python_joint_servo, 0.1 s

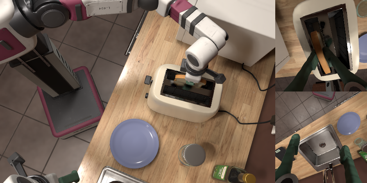R joints 104 -1 16 -157 113 -152, 526 57 1300, 0 0 -100, 0 100 0, 100. L joints 11 81 67 -105 92 32, 370 558 1130, 6 7 -100, 78 -62 0, 9. Torso joints 921. Camera 545 277 1982, -23 10 -97, 39 92 0
right.servo_j([1.814, -0.019, 0.287, -2.748, 1.965, -2.653])
right.gripper.move(0.100)
left.servo_j([0.198, 1.409, 1.172, -1.831, 1.607, 0.556])
left.gripper.move(0.009)
torso.move(0.921)

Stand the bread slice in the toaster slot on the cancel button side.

right.servo_j([1.813, -0.019, 0.289, -2.748, 1.967, -2.652])
left.servo_j([0.195, 1.405, 1.174, -1.835, 1.604, 0.557])
left.gripper.move(0.032)
